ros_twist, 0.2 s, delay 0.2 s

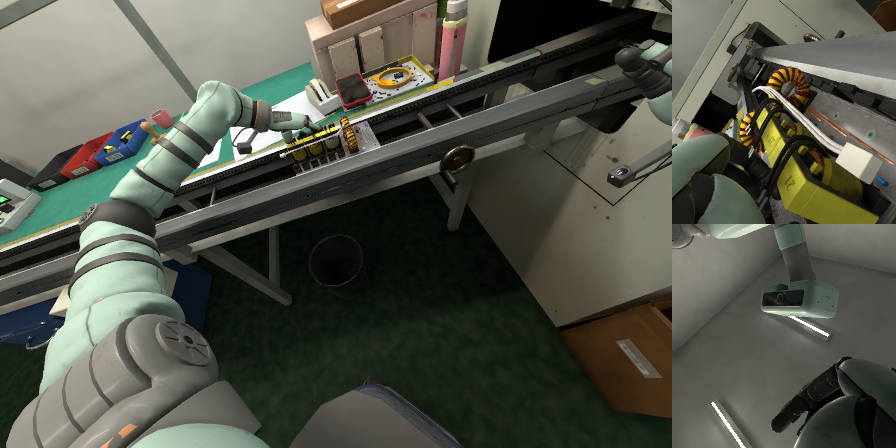R 606 -7 959, 11 88 47, -84 -17 52, 9, tips 13 24 104, 13 55 105, 6 36 62. L 600 454 783, 23 -3 -97, -67 72 -19, 11, tips 14 -23 90, 15 -56 92, 5 -36 63. Camera 290 55 1101, 35 50 -79, 55 -79 -27

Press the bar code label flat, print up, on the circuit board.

right_twist: {linear: {x: 0.000, y: 0.000, z: 0.000}, angular: {x: 0.00, y: 0.00, z: 0.00}}
right_gripper: {position: 0.009}
right_thumb: {thumb_x: 0.000, thumb_y: 0.000, thumb_z: 0.000}
right_index: {index_x: 0.000, index_y: 0.000, index_z: 0.000}
right_middle: {middle_x: 0.000, middle_y: 0.000, middle_z: 0.000}
left_twist: {linear: {x: -0.007, y: 0.011, z: 0.001}, angular: {x: 0.00, y: 0.00, z: 0.00}}
left_gripper: {position: 0.011}
left_thumb: {thumb_x: 0.000, thumb_y: 0.000, thumb_z: 0.000}
left_index: {index_x: 0.000, index_y: 0.000, index_z: 0.000}
left_middle: {middle_x: 0.000, middle_y: 0.000, middle_z: 0.000}
